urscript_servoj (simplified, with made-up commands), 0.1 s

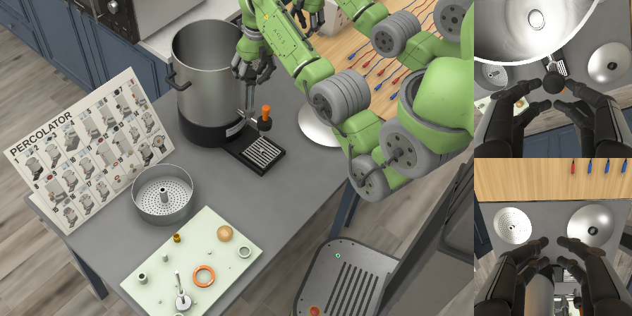R joints 23 -8 88 32 122 146 -66, 493 -370 270, 0 0 -100, -97 26 0, 12, tips 19 -14 146, 18 14 147, -18 14 147, -18 -14 146. L joints -30 17 89 2 52 -138 134, 518 -55 327, 0 0 -100, -62 -79 0, 35, tips 19 26 146, 18 -25 146, -18 -9 142, -18 9 142. Torso joints 816. Base. Camera 137 813 1256, 26 -53 -81, -89 -45 1
right: servoj([0.3938, -0.1444, 1.5436, 0.5547, 2.1217, 2.5425, -1.1541])
right: rq_move(231)
right: set_thumb([0.019, -0.014, 0.146])
right: set_index([0.018, 0.014, 0.147])
right: set_middle([-0.018, 0.014, 0.147])
right: set_ring([-0.018, -0.014, 0.146])
left: servoj([-0.5231, 0.2936, 1.5477, 0.0408, 0.9102, -2.4007, 2.3370])
left: rq_move(183)
left: set_thumb([0.019, 0.026, 0.146])
left: set_index([0.018, -0.025, 0.146])
left: set_middle([-0.018, -0.009, 0.142])
left: set_ring([-0.018, 0.009, 0.142])
set_torso([0.816])
set_base([0.000, 0.000, 0.0000])

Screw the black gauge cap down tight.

right: servoj([0.3935, -0.1426, 1.5419, 0.5541, 2.1221, 2.5419, -1.1535])
left: servoj([-0.5391, 0.3056, 1.5569, 0.0079, 0.8958, -2.3815, 2.7490])
left: rq_move(178)
left: set_thumb([0.019, 0.027, 0.146])
left: set_index([0.018, -0.027, 0.146])
left: set_middle([-0.018, -0.022, 0.145])
left: set_ring([-0.018, 0.022, 0.145])
set_base([0.000, 0.000, -0.0001])
